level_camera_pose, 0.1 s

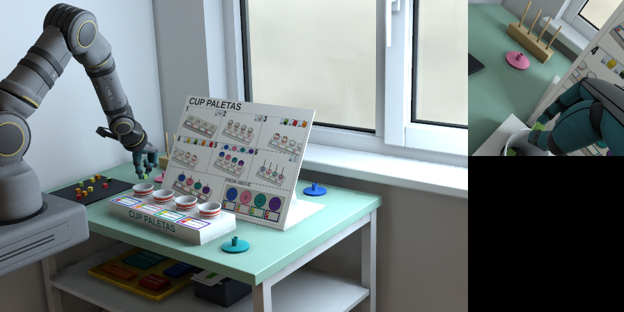R -270 549 1696, -16 98 13, 62 0 78, 2, tips 13 29 104, 13 50 105, 6 37 59. Base. Camera 640, -2 29 96, 100 6 0
R432637674484598513562500578002t500500500i500500500m500500500 B500500500

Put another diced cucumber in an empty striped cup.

R441637663484598514566500575000t500503499i500497499
